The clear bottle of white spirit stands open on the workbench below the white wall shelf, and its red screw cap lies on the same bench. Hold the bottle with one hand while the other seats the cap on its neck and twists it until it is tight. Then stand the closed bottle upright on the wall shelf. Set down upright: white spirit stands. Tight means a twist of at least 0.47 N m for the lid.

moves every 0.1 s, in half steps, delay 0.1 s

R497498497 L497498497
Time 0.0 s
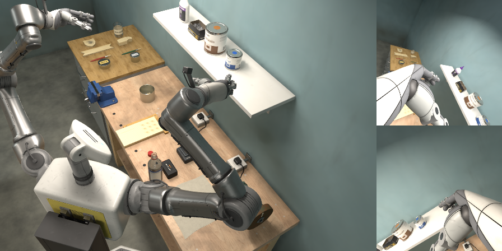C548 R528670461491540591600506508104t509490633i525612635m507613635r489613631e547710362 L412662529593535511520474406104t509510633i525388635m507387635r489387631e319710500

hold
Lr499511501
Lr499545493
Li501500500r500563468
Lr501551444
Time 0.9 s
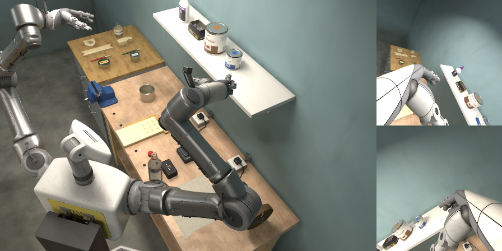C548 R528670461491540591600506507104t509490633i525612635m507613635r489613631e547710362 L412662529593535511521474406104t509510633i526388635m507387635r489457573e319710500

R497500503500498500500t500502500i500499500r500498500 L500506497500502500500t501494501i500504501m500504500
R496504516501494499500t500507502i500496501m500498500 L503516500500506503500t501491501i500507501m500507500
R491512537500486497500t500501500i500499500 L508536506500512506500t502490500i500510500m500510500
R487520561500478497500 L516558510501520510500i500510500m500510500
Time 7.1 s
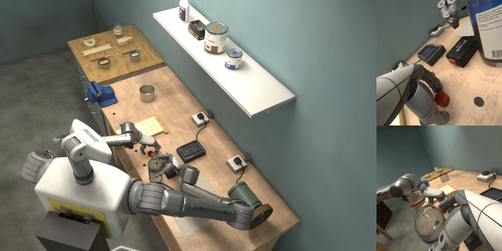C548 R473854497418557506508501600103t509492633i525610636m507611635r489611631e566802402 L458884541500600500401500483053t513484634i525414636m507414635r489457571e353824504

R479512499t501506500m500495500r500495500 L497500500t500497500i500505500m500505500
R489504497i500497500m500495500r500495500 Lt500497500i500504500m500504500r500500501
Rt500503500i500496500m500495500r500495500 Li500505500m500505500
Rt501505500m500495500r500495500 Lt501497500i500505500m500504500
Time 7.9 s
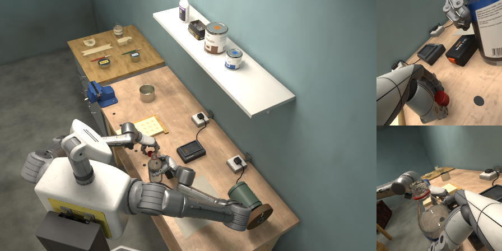C548 R470856497418557506508500600080t511504634i525601636m506598635r489598631e563808404 L458884542500600500401500483032t514474634i525426635m507425635r489457571e353825503

Rt501504500i500497500m500495500r500495500 Lt500500501i500502500m500504500
Rt501504500i500497500m500499500r500495500 L497488497t500501500i500499500m500504500
Rt501504500i500497500r500495500 L497474497t500497500i500502500m500501500
Rt500499500i500497500m500501500r500501500 L499452499500492500500t502484496i499508498m500505498r500500498
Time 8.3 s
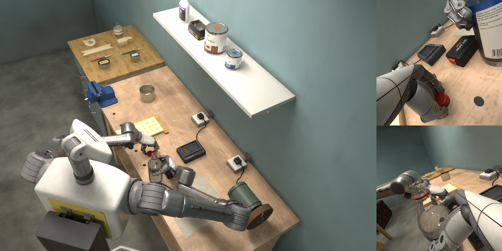C548 R470856497418557506508500600073t512507634i525598636m506595635r489593631e563808404 L457883542500600500401500483031t514476635i526428636m507429635r489457571e353824503

Rt500499500i500497500r500501500 L499432499500482500500t503474493i499512497m500509496r500500497
Ri500497500 L497414497500472500500t502475492i498512496m500511495r500500497e493488510
Ri500497500 L497404497500466500500t502473491i498514495m499512495r500500497
Rt500502500i500501500 L499398499500464500500t503471490i497516495m499513495r500500497
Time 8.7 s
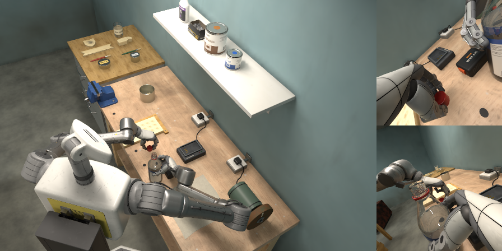C548 R470856497418557506508500600072t511507634i525595636m506596635r489594631e563808404 L457868542500600500405500468026t515472634i526429635m507429635r489457568e350823505

Rt501514500i500494500m500496500r500498500 L499398499500462500500t503469489m499514494r500500497
Rt502527497i499487499m500492499r500496500 L500398497500462500500t503470489r500499497
Rt502534495i499482499m500490499r500495500 L499396496500462500500t503470489i498517494r500499497
Rt502533495r500494500 L499396499501464501500t502470489r500499497
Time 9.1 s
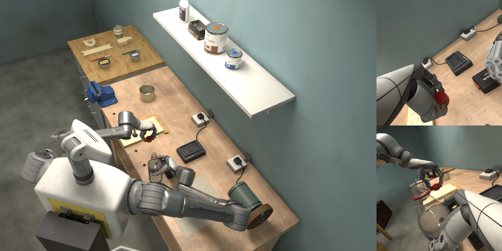C548 R470856497418557506508500600067t512511634i525593636m506594635r489593631e563808404 L458847542501600500418501443026t515471634i525429635m506429635r489456564e352820507

R497498500t502534494i499479498m500487498 L499398499500464503500t502470489
Rt502533494r500494500 L500396494499462501500t502470489r500499498
Rt502532493 L500398489499462501500t502470489
Rt502533493i499482498r500494499 L506410466499464501500t502470489r500498499
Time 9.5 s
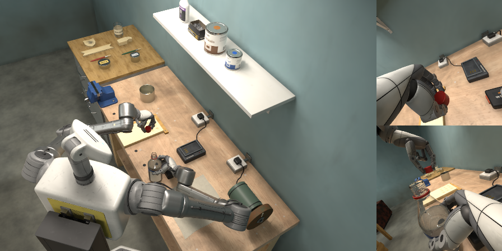C548 R469856498418557506508501600061t512513634i525590635m507591635r489590632e563808404 L458825541501600500436501423026t515471634i526429635m506429635r489455561e360814512

Rt501532493 L511424443501464501500t502470489e559454523
Rt501532494 L519452419501462501500t502470489e554442526
Rt501531494 L523480407499462501500t502470489e552438524
Rt501532493r500494500 L526496398499464501500t502470489e552414530
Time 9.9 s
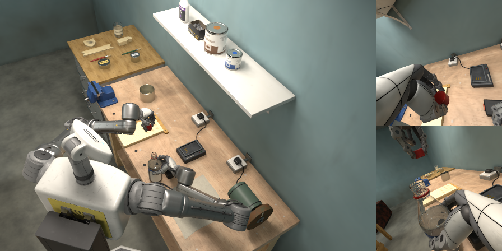C548 R470856497418557506508501600060t513514634i525590635m507591635r489589631e563808404 L461812529501600501460501408026t515471634i526429635m506429635r489453560e371805516

Rt501532493 L524504397499464501500t502470489e552370538
Rt501532493m500491499 L521506400497462503500t502470489e564344533
Rt501532493 L519510405497464503500t502470489e576352514
R499502499t500532493 L514518421497470503500t502470489e575398496
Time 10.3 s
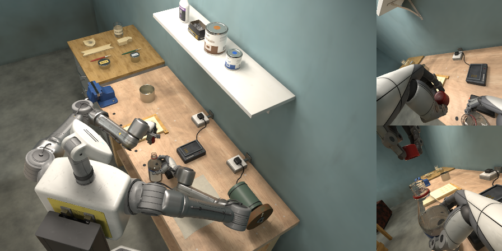C548 R469856498418557506508500600060t513514634i525590635m507590635r489589631e563808404 L466813508501600501486501401026t515471634i526429635m506429635r489453560e383781523

R499506499t500531493 L510528442497476503500t502470489e559440489
R497508500t500531493 L503530466t501470489e534470492
R497510500t500531493 L500524486499496501500t501470489e516486496
Rt500531493 L499514496t501470489e503492500
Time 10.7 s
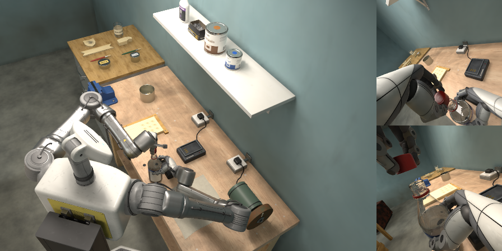C548 R469856497418557506508500600060t513514634i525590635m507590635r489589631e563808404 L469818497500600501500501400026t515471634i526429635m506429635r489453560e395766521

Rt500531494 Lt501470489e500500500
Rt500531494 Lt501470489
R500510497t500531494 Lt501470489
Rt500531494 Lt501470489
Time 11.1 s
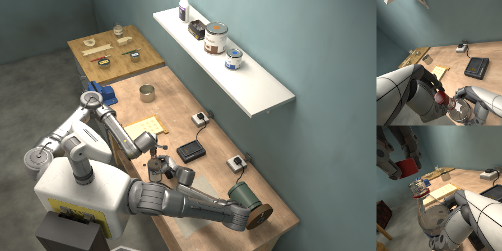C548 R469857498418557506508500600060t513514634i525590635m507591635r489589631e563808404 L469820497500600500500500400026t515471634i526429635m506429635r489453560e396765521

Rt499531494 Lt501470489
Rt499531494r500494499 Lt501470489
Rt499531494 L499498499t501470489
Rt499531494 Lt501470489
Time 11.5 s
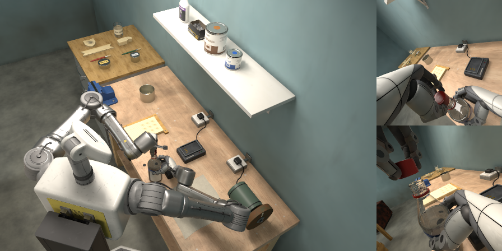C548 R469857498418557506508500600060t513514634i526590635m507591635r489589631e563808404 L469820497500600500500500400026t515471634i526429635m506429635r489453560e396766521

Rt499531494 L499498499t501470489
Rt499531494 Lt501470489
Rt499531494 Lt501470489
Rt499531494 L497500500t502463484i497521492m500517492e499492501
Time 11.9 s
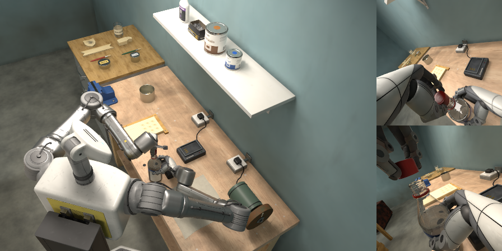C548 R469857498418557506508500600060t513514634i526590635m507591635r489589631e563808404 L469820497500600500500500400026t515471634i526429635m506429635r489453560e396766521

Rt499531494 L497504503t502461483i497522492m500518492e499486501
Rt499531494 L499508504t503459482i496524491m500521491e499480501
Rt499531494 L499510504t503459482e500478500
Rt499531494 L499510501t503459482e503484500
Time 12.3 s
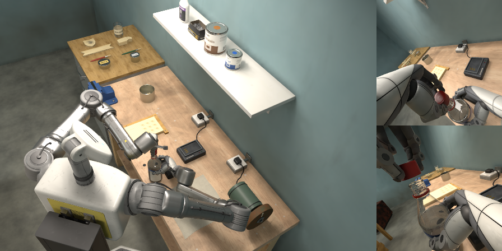C548 R469857498418557506508500600060t513514634i526590635m507591635r489589631e563809404 L469821498500600500500500400025t515471634i527430635m507430635r489453560e396763521

Rt499531494 L497508500t503458482e501486501
Rt499531494 L496510499t503458482e501488499
Rt499531494 L497510500t503458482e501480501
Rt499531494 L497510500t503458482e501480499
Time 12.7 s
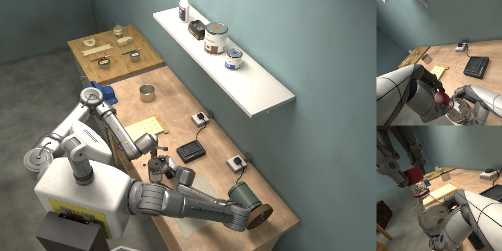C548 R469857498418557506508500600060t513514634i526590635m507591635r489589631e563808404 L469824498500600500500500400025t515471634i526430635m508430635r489453560e396760521

Rt499531494e501502504 L499510499t503458482e504482499
Rt498531494 L499510499t503458482e504484499
Rt502531493i498484498r499495500 L497508500t503458482e506478497
Rt502532493 L496512499t503458482e506490497
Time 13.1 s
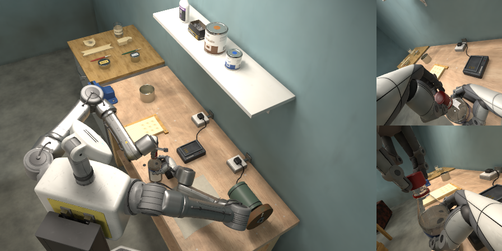C548 R469857498418557506508500600060t513514634i526589635m507591635r489589631e563808404 L469826498500600500500500400025t515471634i526430635m508430635r489453560e398755521

Rt502532493 L499510499t503458482
Rt502531494 L499510499t503458482
Rt502531494 L497510500t503458482
R497500500500500500500t502531494 L497498500t503458482
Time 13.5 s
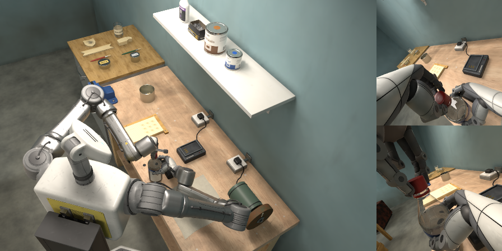C548 R469857498418557506508500600060t513515634i525590635m507591635r489590631e563808404 L469828498500600501500501400025t515471634i526430635m508430635r489453560e398754520

Rt502531494 Lt503458482
Rt502531494 Lt503458482
Rt502531493i499483498 Lt503458482
Rt502531493 Lt503458482
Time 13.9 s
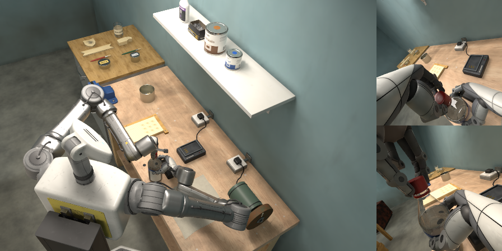C548 R469856498418557506508500600060t513514634i525590635m507591635r489590631e563808404 L469828498500600500500500400025t515471634i526430635m508430635r489453560e398754520

Rt502531494 Lt504458482
Rt502531494 L499500499499522499500t504458482
R500500497t502531493 L499500499499562499500t504458482
Rt502531493 L496500499500592500500t504458482e419478524
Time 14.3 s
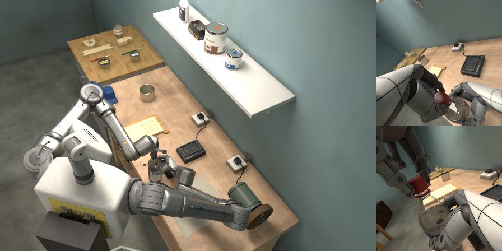C548 R469856498418557506508500600060t513514634i525590635m507591635r489590631e563808404 L469827498500600500489500401025t515471634i526430635m508430635r489453560e397754521

Rt501531493 L494502500500604500500t504458482
Rt501531493r501495500 L496500499499606499500t504458481e400486518
Rt501531494 L497500497499604499500t504458482i496523492
Rt501531494 L499500499499604499500t504458481e421472505
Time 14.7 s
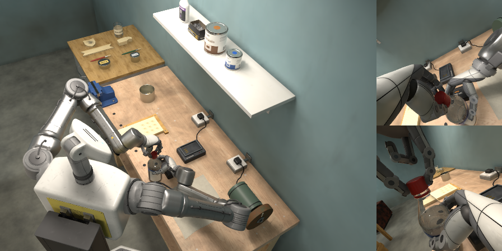C548 R469856498418557506508500600060t513515634i525590635m507591635r489590631e563808404 L469828498499600500425500434025t515471634i526430635m508430635r489453560e379750525

Rt501531493 L499502499499604499500t504458481
Rt501531493 L496502499499606499500t504458481e482422487
Rt501531493 L496504496497606500500t504458481
Rt501531493 L500504497497600500500t504458481
